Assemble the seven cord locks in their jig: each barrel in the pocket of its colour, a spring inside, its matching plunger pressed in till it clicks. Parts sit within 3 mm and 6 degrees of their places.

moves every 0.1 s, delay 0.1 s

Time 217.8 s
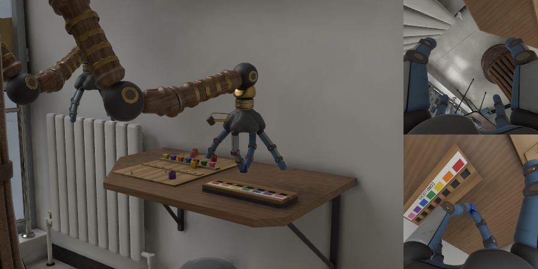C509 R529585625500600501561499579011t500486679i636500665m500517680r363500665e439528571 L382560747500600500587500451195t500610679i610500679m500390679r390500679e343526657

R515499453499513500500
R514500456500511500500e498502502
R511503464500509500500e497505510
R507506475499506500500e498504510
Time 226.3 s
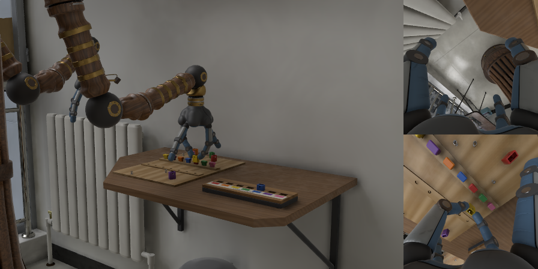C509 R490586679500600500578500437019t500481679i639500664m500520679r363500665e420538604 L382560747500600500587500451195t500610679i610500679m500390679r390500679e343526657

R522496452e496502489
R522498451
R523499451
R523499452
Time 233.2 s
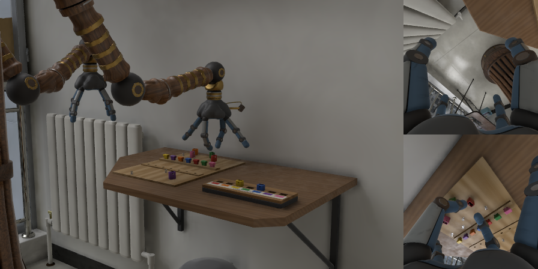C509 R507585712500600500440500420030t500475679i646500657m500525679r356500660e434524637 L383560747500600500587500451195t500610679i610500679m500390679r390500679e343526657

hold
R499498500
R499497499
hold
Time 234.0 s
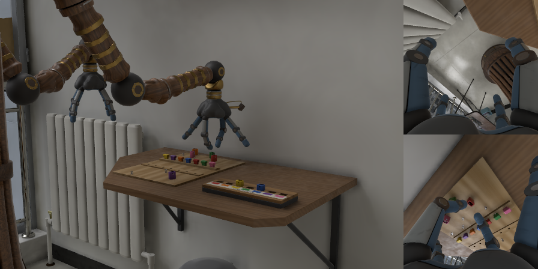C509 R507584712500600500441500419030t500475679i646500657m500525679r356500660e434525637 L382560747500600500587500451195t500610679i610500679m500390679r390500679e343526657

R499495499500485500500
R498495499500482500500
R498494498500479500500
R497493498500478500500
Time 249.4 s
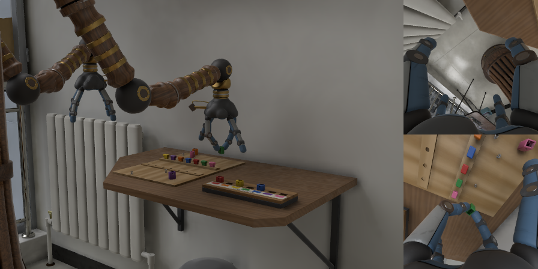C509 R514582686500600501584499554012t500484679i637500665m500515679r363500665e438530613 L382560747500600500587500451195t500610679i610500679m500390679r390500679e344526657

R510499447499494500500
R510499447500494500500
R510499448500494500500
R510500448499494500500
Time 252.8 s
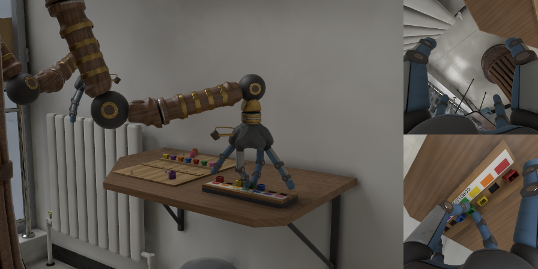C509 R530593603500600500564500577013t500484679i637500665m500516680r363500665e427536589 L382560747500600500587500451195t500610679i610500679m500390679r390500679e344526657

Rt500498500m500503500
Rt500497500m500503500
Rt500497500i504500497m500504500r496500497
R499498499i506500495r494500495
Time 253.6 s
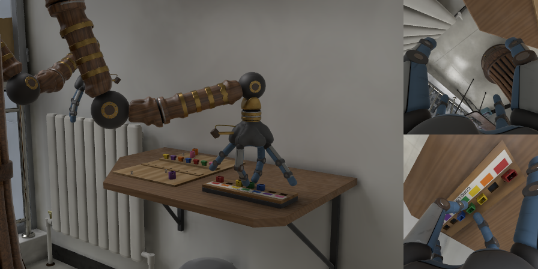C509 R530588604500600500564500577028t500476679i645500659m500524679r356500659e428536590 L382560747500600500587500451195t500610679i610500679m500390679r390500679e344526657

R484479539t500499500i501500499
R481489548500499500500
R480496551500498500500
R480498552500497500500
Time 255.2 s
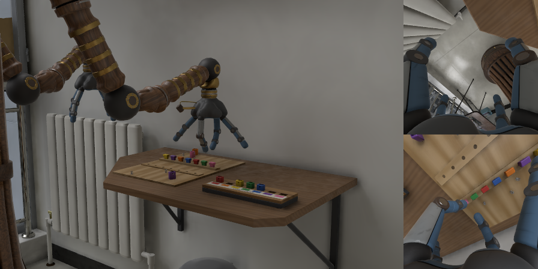C509 R500581692500600499551501586030t500475679i646500658m500525679r355500658e435531615 L382560747500600500587500451195t500610679i610500679m500390679r390500679e343526657

R480498552501497500500
R479499551502497500500e515485527
R480499549502497500500
R482499546501498500500
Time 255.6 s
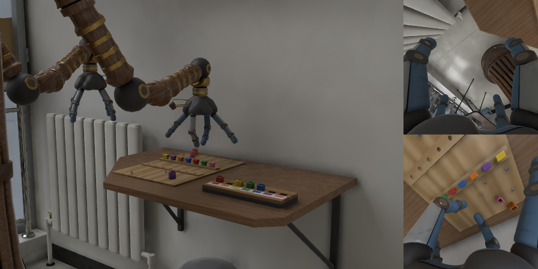C509 R493581712500600499548501588030t500475679i646500658m500525679r355500658e440527624 L382560747500600500587500451195t500610679i610500679m500390679r390500679e343526657

R485502538501498500500
R489505529
R493507516
R497506506
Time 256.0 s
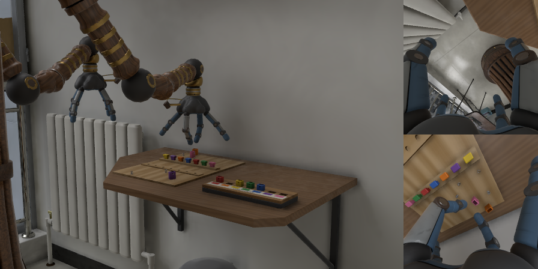C509 R487583729500600499545501589030t500475679i646500658m500525679r355500658e443521635 L382560747500600500587500451195t500610679i610500679m500390679r390500679e343526657

R499504500
hold
hold
hold
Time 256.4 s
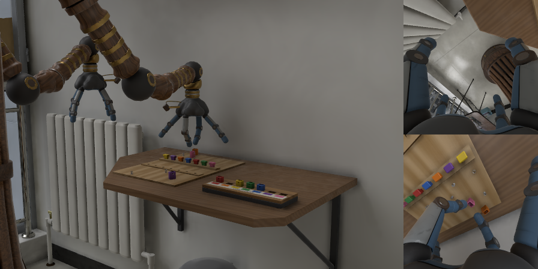C509 R486585731500600500545500589030t500475679i646500658m500525679r355500658e443520636 L382560747500600500587500451195t500610679i610500679m500390679r390500679e343526657

R498504499
R498509499
R498512499
R499513500
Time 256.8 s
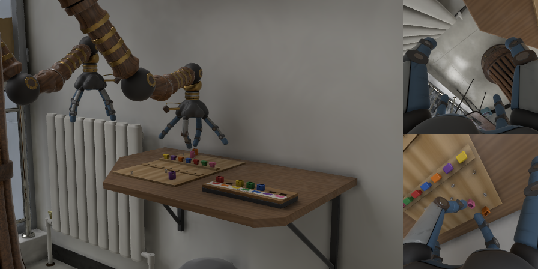C509 R486588731500600500545500589030t500475679i646500658m500525679r355500658e442521636 L382560747500600500587500451195t500610679i610500679m500390679r390500679e343526657

R499513500
R498510500t500503500m500497500
R498506499t500506500m500495500
R498502499m500494500
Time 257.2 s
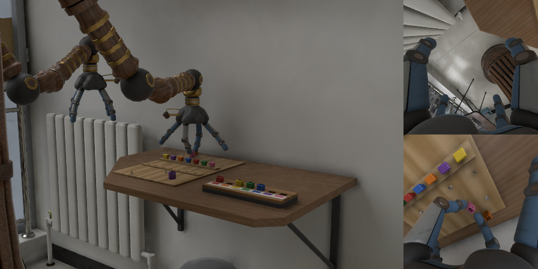C509 R486594731500600500545500589027t500477679i646500658m500523679r355500658e441521636 L382560747500600500587500451195t500610679i610500679m500390679r390500679e343526657

Rt500506500m500494500
R499499500t500506500m500494500
Rt500503498i499500501m500496497r501500501
Ri496500504r503500503
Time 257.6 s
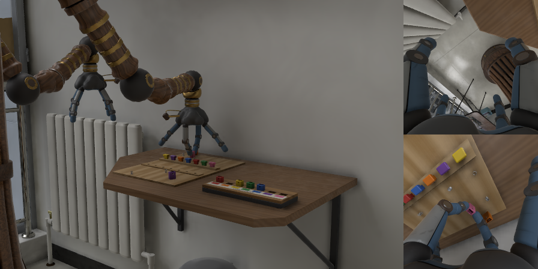C509 R486594731500600500545500589018t500482680i646500658m500520681r355500658e441521636 L382560747500600500587500451195t500610679i610500679m500390679r390500679e343526657

Rt500501498i494500505r504500504
Ri495500504m500496498r505500505
R499498499i498500502m500497499r506500505
R499492499i497500502r503500502
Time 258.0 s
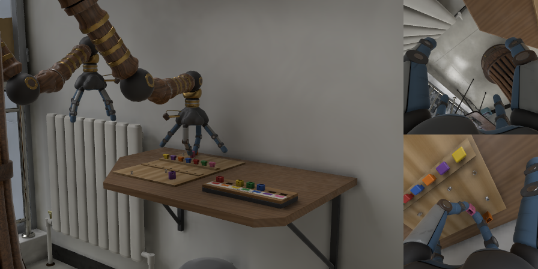C509 R486594731500600500545500589019t500481679i640500663m500519679r359500662e441521636 L382560747500600500587500451195t500610679i610500679m500390679r390500679e343526657

R500485496
R505478485i498500501r501500501
R512476472500499500500i499500501r502500501
R518483459500498500500
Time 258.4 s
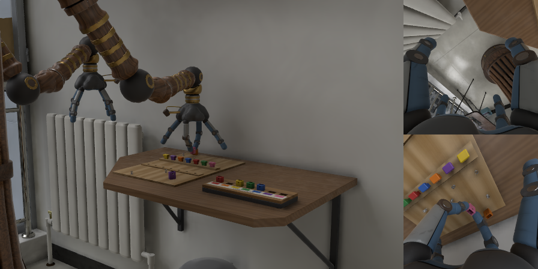C509 R487589729500600500545500589019t500481679i637500664m500520679r361500664e441522634 L382560747500600500587500451195t500610679i610500679m500390679r390500679e343526657

R522492452500496500500
R523498449499492500500e500509471
R523499448499490500500e501508472
R523500449499488500500
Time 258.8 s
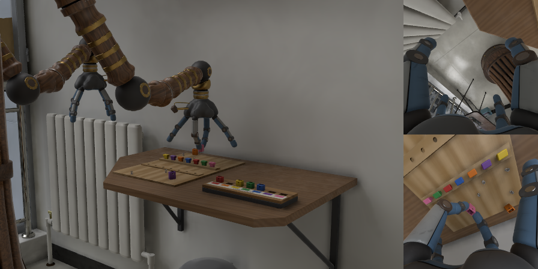C509 R496584709500600501539499592019t500481679i637500665m500520679r364500665e440527621 L382560747500600500587500451195t500610679i610500679m500390679r390500679e343526657

R523500449499487500500
R523499449499486500500
R523499449499485500500
R523499449499484500500
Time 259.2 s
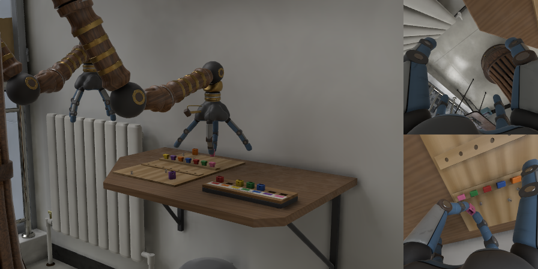C509 R507584684500600501517499599019t500481679i637500665m500520679r364500665e437532607 L382560747500600500587500451195t500610679i610500679m500390679r390500679e344526657

R523499449499483499500
R523499449499482499500
R522500449499482500500
R523499450499482500500e506498480
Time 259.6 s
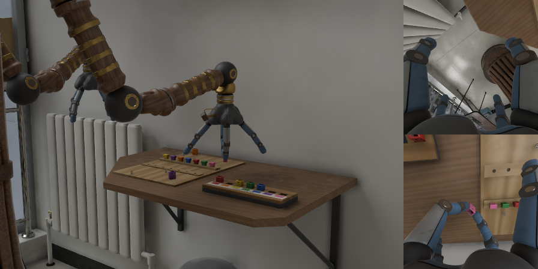C509 R516584664500600501494499600019t500481679i637500665m500520679r364500665e435533601 L382560747500600500587500451195t500610679i610500679m500390679r390500679e344526657

R523498450499482499500e507497480
R523498450499483499500
R522499450500483500500
R522499450500483500500
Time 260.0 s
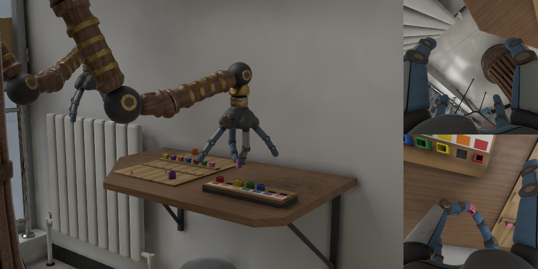C509 R526584642500600500467500594019t500481679i637500665m500520679r364500665e436532592 L383560747500600500587500451195t500610679i610500679m500390679r390500679e344526657

R523498449499483500500
R523498449499484499500
R522499450500485499500
R523498450500486500500
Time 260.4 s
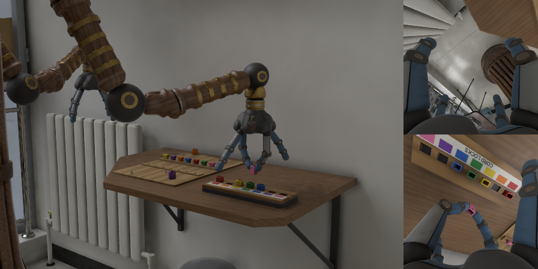C509 R538585617500600500441500581019t500481679i637500665m500520679r364500665e441529582 L382560747500600500587500451195t500610679i610500679m500390679r390500679e344526657

R522498450499487500500e517487477
R522499452499488499500
R520500455500490499500
R516502462500493499500
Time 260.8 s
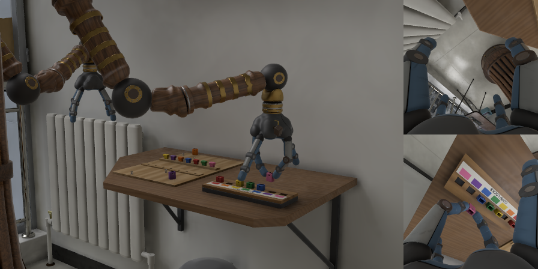C509 R546585598500600500428500569019t500481679i637500665m500520679r364500665e445525574 L382560747500600500587500451195t500610679i610500679m500390679r390500679e344526657

R512504471500496499500
R506506484
R502506494
R499504499
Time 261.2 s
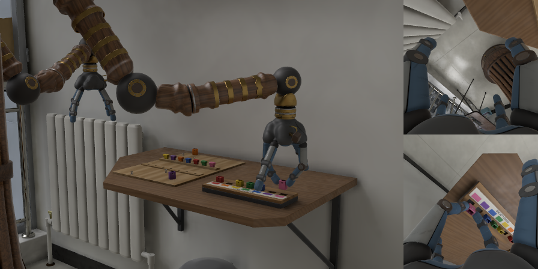C509 R552587585500600501423499564019t500481679i637500665m500520679r364500665e449522569 L382560747500600500587500451195t500610679i610500679m500390679r390500679e344526657

R498501500
hold
hold
hold
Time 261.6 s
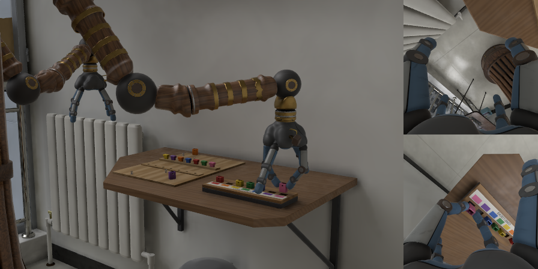C509 R552588585500600500423500564019t500481679i637500665m500520679r364500665e448522569 L382560747500600500587500451195t500610679i610500679m500390679r390500679e344526657

R499501500
R499502500499500499500
R498502499
R498502499
R499503499
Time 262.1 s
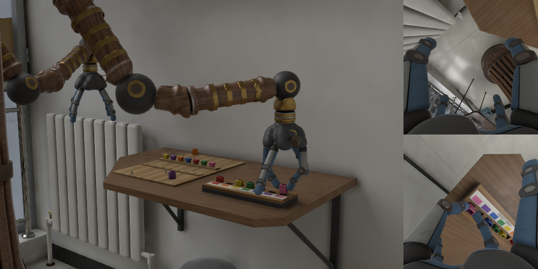C509 R552590585501600499423501564019t500481679i637500665m500520679r364500665e448523570 L382560747500600500587500451195t500610679i610500679m500390679r390500679e344526657

R499503500
R499502500
hold
hold
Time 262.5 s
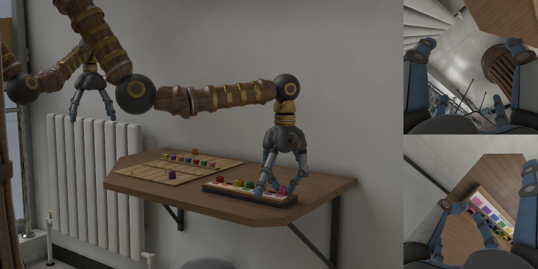C509 R552591585501600499423501564019t500481679i637500665m500520679r364500665e448523570 L382560747500600500587500451195t500610679i610500679m500390679r390500679e344526657

hold
R498501500t500501499m500498499
R498503500t500500501m500499500
R499502500t500499500m500501500
Rt500498500m500502500
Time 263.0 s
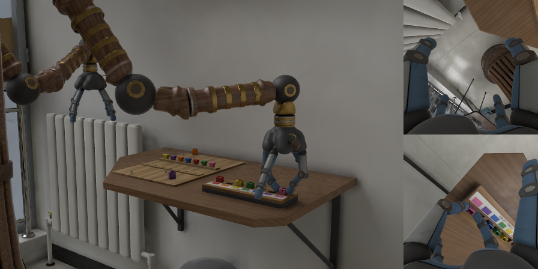C509 R552593585501600499423501564020t500480680i637500665m500520679r364500665e448523570 L382560747500600500587500451195t500610679i610500679m500390679r390500679e344526657

R499499499t500497500m500503500
Rt500497500m500503500
Rt500496500i504500497m500504500r496500497
Ri506500495r493500495
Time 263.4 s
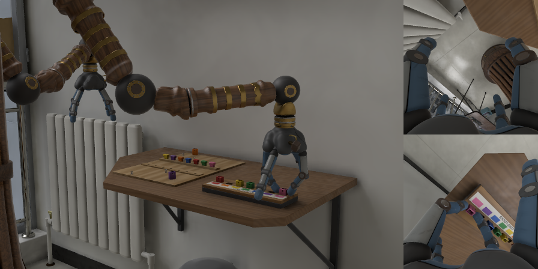C509 R552593585501600499423501564025t500477680i637500665m500522679r364500665e448523570 L382560747500600500587500451195t500610679i610500679m500390679r390500679e344526657

R498495500i507500494r493500495
R498489500i505500495r495500496
R493480504i504500497r497500498
R484473510t500502500m500499500r498500498
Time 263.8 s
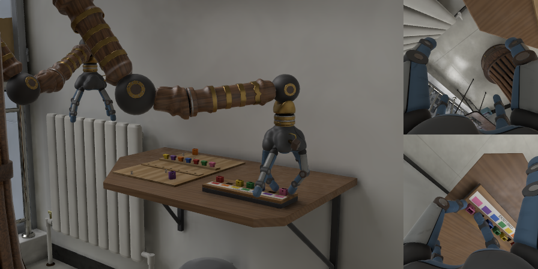C509 R552591585501600499423501564031t500475679i644500660m500525679r356500659e448523570 L382560747500600500587500451195t500610679i610500679m500390679r390500679e344526657

R472476518500501500500t500502499m500498499
R462485525500503500500t500503498i496500503m500496498r503500502
R456493530500504501500t500503500i500500499m500497500r499500499
R455497531500505501500t500502499i499500501m500498499r501500501
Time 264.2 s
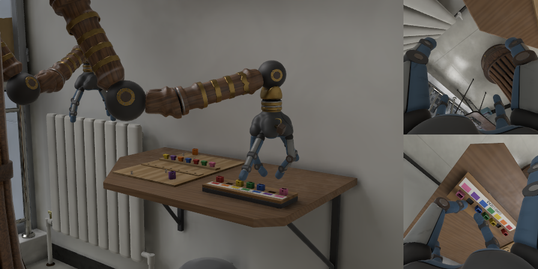C509 R540581594502600499425502566025t500477678i644500660m500523678r356500659e435531575 L382560747500600500587500451195t500610679i610500679m500390679r390500679e344526657

R455499531500505501500t500501500i498500502r503500503
R455500531500506502500t500499500i501500499m500501500r499500499
R455501531500506502500t500501500i499500501m500499500r501500501
R454500531500506501500i498500502r502500502
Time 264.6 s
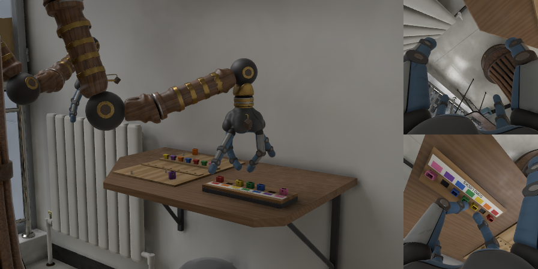C509 R523581607502600499430502572023t500479678i643500660m500521678r357500660e424536583 L382560747500600500587500451195t500610679i610500679m500390679r390500679e344526657

R454500531500507501500i495500504r505500504
R455500531500507501500r505500504
R456500531500506501500i497500503
R455500530500506501500i498500502r502500502
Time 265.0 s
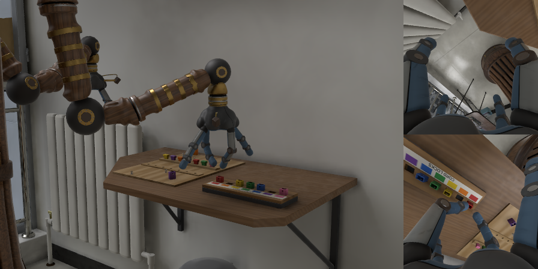C509 R504581620501600500438501578021t500480678i639500663m500520678r361500663e407541594 L382560747500600500587500451195t500610679i610500679m500390679r390500679e344526657

R455500530500506501500
R456499530500506501500i499500500r502500501
R457499529500505501500i501500499r499500499
R460501527500505500500i499500500r499500499
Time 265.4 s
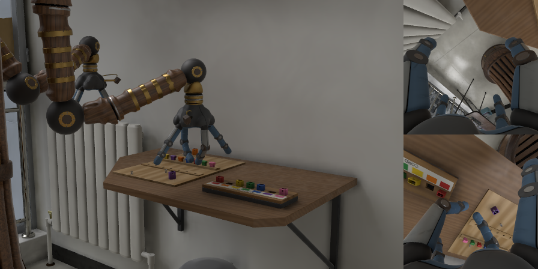C509 R483581636500600500447500585021t500480678i637500665m500520678r363500665e387542605 L382560747500600500587500451195t500610679i610500679m500390679r390500679e344526657

R466503523500504500500r501500500e470497514
R472505519500503501500e476496512
R482507512r501500501e485497507
R492508505e493499502
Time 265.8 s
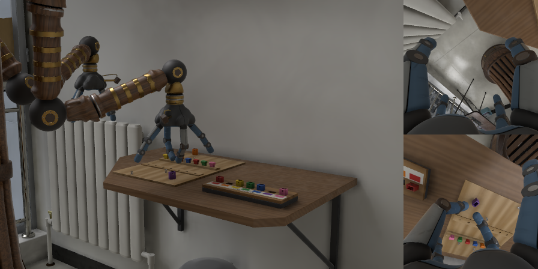C509 R470583646500600500452500587021t500480678i636500665m500520678r364500665e375540611 L382560747500600500587500451195t500610679i610500679m500390679r390500679e344526657

R497505500e498500500
R499502499e500500499
Re501501499
hold
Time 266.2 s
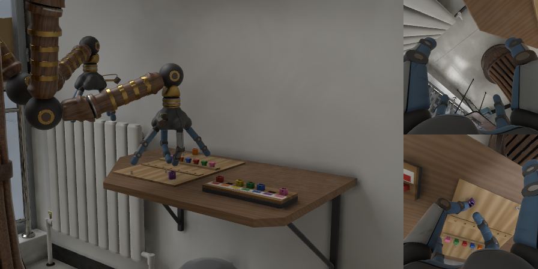C509 R469585646500600500451500587021t500480678i636500665m500520678r363500665e374540611 L383560747500600500587500451195t500610679i610500679m500390679r390500679e344526657

hold
R499500500
R499504500500501500500
R498508500500502500500
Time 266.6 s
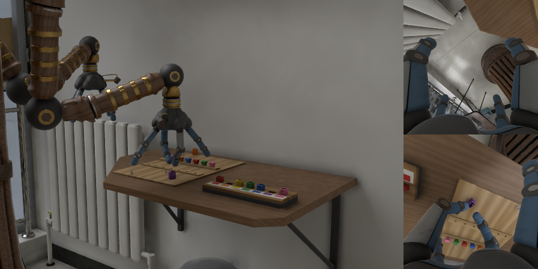C509 R469586646500600500452500587021t500480678i636500665m500520678r363500665e375540611 L382560747500600500587500451195t500610679i610500679m500390679r390500679e344526657

R498512499
R498514499
R499513500
R499510500t500500501i510500493m500500501r491500492
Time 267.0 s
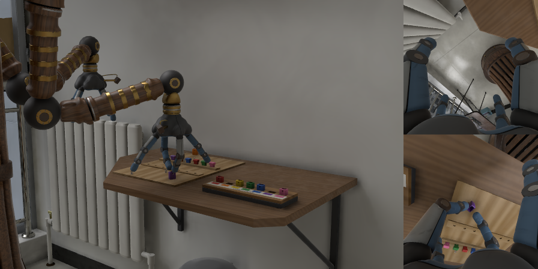C509 R469592646499600500453500588021t500480678i636500665m500520678r363500665e373540611 L382560747500600500587500451195t500610679i610500679m500390679r390500679e344526657

R499506499t500503501m500498501
R499503499t500504501m500497501
Rt500505500m500496500
R499499500t500505500m500495500
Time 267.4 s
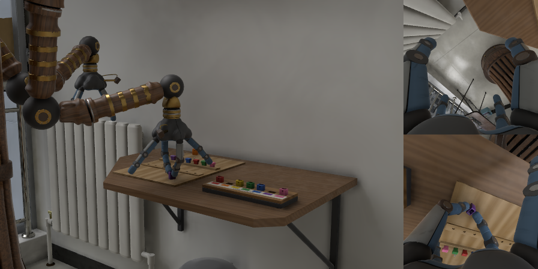C509 R469594646499600500453500588016t500483679i645500658m500519679r355500658e372540611 L382560747500600500587500451195t500610679i610500679m500390679r390500679e344526657

Rt500505500m500495500
Rt500501499m500498499
Rt500502498i497500503m500497497r502500502
Ri495500504r503500503
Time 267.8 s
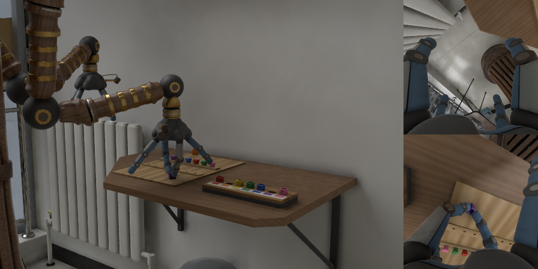C509 R469594646500600500453500588012t500485679i646500658m500517680r355500658e372540611 L382560747500600500587500451195t500610679i610500679m500390679r390500679e344526657

R499498499r504500504
R499493499r505500505
R500485498500501499500i496500503r506500505
R507475494500502499500m500498499r503500502
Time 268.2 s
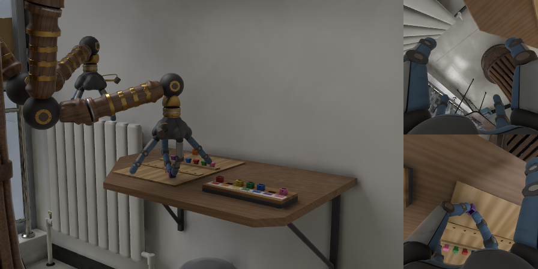C509 R469592646500600500453500588012t500485679i640500662m500517678r359500662e373540611 L382560747500600500587500451195t500610679i610500679m500390679r390500679e344526657

R517468487500504500500e526504494
R529474478501508501500r501500501
R539484472501512501500
R544493468500516500500
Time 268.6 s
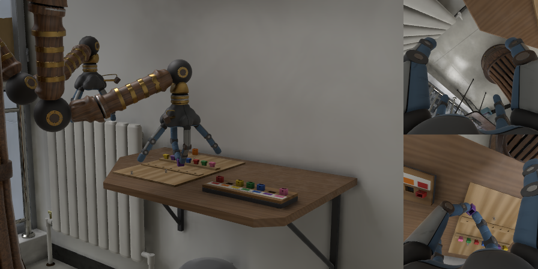C509 R481581638500600500464500593012t500485679i637500664m500517678r362500664e387542606 L382560747500600500587500451195t500610679i610500679m500390679r390500679e344526657

R545497467500519500500m500497499r500500499
R544499468500520500500
R544498468500521499500r500500499
R544498468501522499500
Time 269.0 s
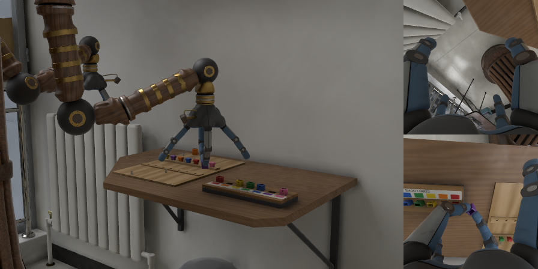C509 R501581623499600499494501600012t500485679i637500664m500517679r363500664e406541595 L383560747500600500587500451195t500610679i610500679m500390679r390500679e344526657

R543498468501523499500
R543498468500523499500
R544499468500522499500
R544499468500522499500
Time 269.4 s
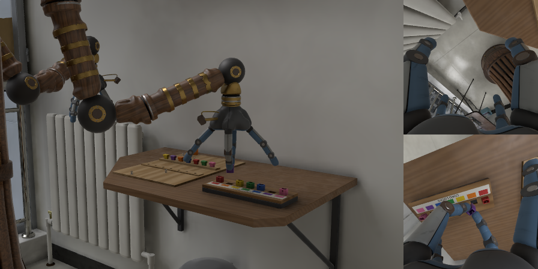C509 R521581609499600500528500596012t500485679i637500664m500517679r363500664e423537586 L382560747500600500587500451195t500610679i610500679m500390679r390500679e344526657

R543499468500521499500
R541501470500519499500
R538505472500517499500
R529510478500514499500
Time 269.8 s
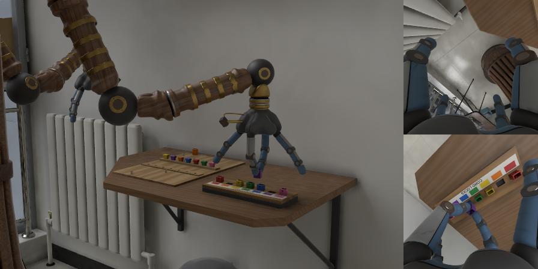C509 R537582597499600500553501585012t500485679i637500664m500517679r363500664e435532581 L382560747500600500587500451195t500610679i610500679m500390679r390500679e344526657

R519514485500511499500
R509514492500506498500
R502510497
R498505500
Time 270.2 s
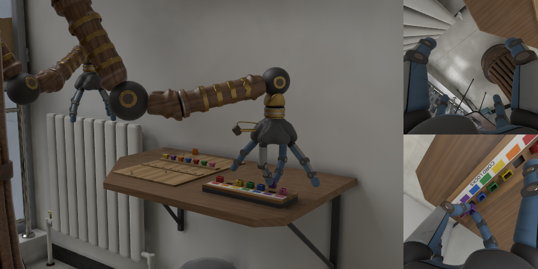C509 R545588591499600500564500577012t500485679i637500665m500517679r363500664e442528579 L383560747500600500587500451195t500610679i610500679m500390679r390500679e343526657

hold
hold
hold
R499501499
